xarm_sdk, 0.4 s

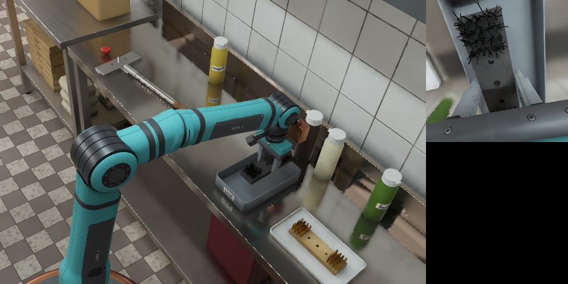R 685 153 95, 0 0 -100, -31 95 0, 51. Camera 39 -733 1210, 32 64 -70, 93 -36 10
arm.set_servo_cartesian([684.5, 152.8, 94.9, -179.8, -0.1, -162.0])
arm.set_gripper_position(397)

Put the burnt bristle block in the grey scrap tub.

arm.set_servo_cartesian([669.0, 162.8, 68.6, -179.8, -0.2, -162.5])
arm.set_gripper_position(320)
